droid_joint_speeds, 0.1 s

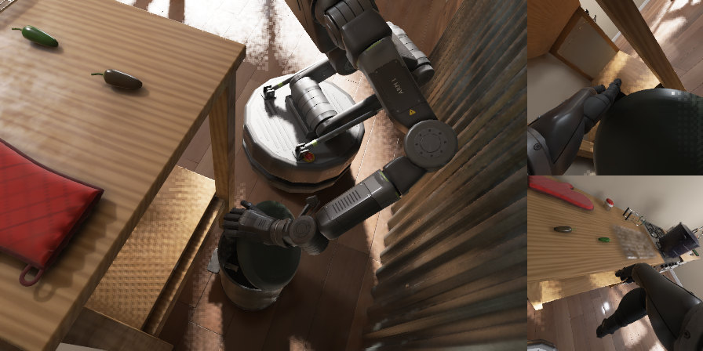R joints 157 7 -67 86 -85 114 -98, 435 41 1062, 0 0 -100, 100 0 0, 96, tips 15 -12 123, 21 106 124, 4 106 125, -13 107 122, -28 104 102. L joints -6 80 -2 86 149 -39 -104, 465 472 497, 24 -12 -96, -62 75 -24, 0, tips 64 -96 80, 23 -80 105, 5 -85 111, -13 -79 106, -32 -68 91. Torso joints 51. Camera 610 761 1367, -26 -43 -86, -92 39 8

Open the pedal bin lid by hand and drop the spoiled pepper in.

[0.00, 0.00, 0.00, 0.00, 0.00, 0.00, 0.00, 0.00, 0.000, 0.000, 0.000, 0.000, 0.000, 0.000, 0.000, 0.000, 0.000, 0.000, 0.000, 0.000, 0.000, 0.000, 0.000, -1.13, -0.51, 1.63, 0.09, -0.42, -0.47, 0.04, 1.00, 0.000, 0.000, 0.000, 0.000, 0.000, 0.000, 0.000, 0.000, 0.000, 0.000, 0.000, 0.000, 0.000, 0.000, 0.000, 0.000]
